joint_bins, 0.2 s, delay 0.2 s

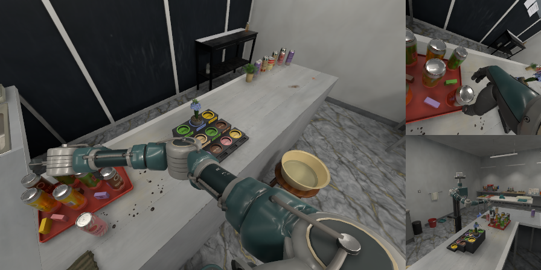R joints 67 -5 -78 65 26 -91 88, 613 152 173, 0 0 -100, 93 -37 0, 70, tips 15 5 124, 23 89 126, 6 89 125, -10 40 66, -22 39 60. Torso joints 896. Base. Head -28 46. Camera 126 -38 718, 61 -33 -72, -47 -88 0

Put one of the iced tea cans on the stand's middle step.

130 129 113 125 137 138 137 185 128 128 128 128 128 128 128 128 128 128 128 128 128 128 128 128 128 128 128 128 128
